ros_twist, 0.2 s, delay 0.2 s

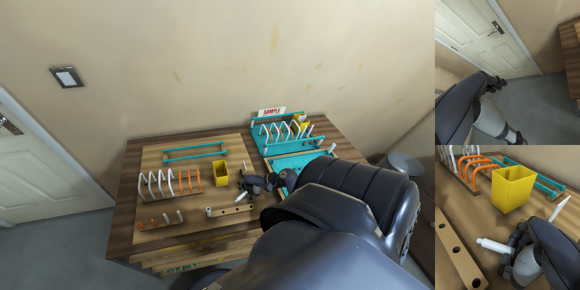R 301 -381 7, 1 46 -89, 100 -1 0, 3, tips 18 33 106, 19 59 108, 6 43 67, -10 40 60, -21 39 54. L 392 317 430, 0 0 -100, -100 0 0, 96, tips 15 12 123, 21 -106 124, 4 -106 125, -13 -107 122, -28 -104 102. Base. Head -41 49. Camera 109 -52 759, 50 -44 -75, -66 -75 0

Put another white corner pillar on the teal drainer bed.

right_twist: {linear: {x: 0.000, y: 0.000, z: 0.043}, angular: {x: 0.00, y: 0.00, z: 0.00}}
right_gripper: {position: 0.000}
right_thumb: {thumb_x: 0.000, thumb_y: 0.000, thumb_z: 0.000}
right_index: {index_x: 0.000, index_y: 0.000, index_z: 0.000}
right_middle: {middle_x: 0.000, middle_y: 0.003, middle_z: -0.006}
right_ring: {ring_x: 0.000, ring_y: 0.000, ring_z: 0.000}
right_little: {little_x: -0.002, little_y: 0.005, little_z: -0.005}
left_twist: {linear: {x: 0.000, y: 0.000, z: 0.000}, angular: {x: 0.00, y: 0.00, z: 0.00}}
left_gripper: {position: 0.096}
left_thumb: {thumb_x: 0.000, thumb_y: 0.000, thumb_z: 0.000}
left_index: {index_x: 0.000, index_y: 0.000, index_z: 0.000}
left_middle: {middle_x: 0.000, middle_y: 0.000, middle_z: 0.000}
left_ring: {ring_x: 0.000, ring_y: 0.000, ring_z: 0.000}
left_little: {little_x: 0.000, little_y: 0.000, little_z: 0.000}
cmd_vel: {linear: {x: 0.000, y: 0.000}, angular: {z: 0.00}}
head: {pan: 0.00, tilt: 0.00}
